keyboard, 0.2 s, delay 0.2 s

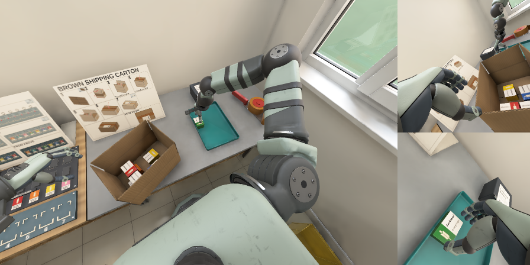R 1 588 460, 7 98 -20, -28 21 94, 58, tips 13 4 105, 18 75 105, 3 75 105, -11 75 102. L -375 392 121, 31 91 28, -16 34 -93, 48, tips 12 -9 105, 17 -69 105, 4 -69 105, -10 -71 102. Base. Head -32 58. Camera 663, 0 85 52, 100 0 0

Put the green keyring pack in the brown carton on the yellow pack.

R> a1 f24 s2 q3 z18 thumb 0 -7 0 index 0 7 0 middle 0 7 0 ring 0 6 0
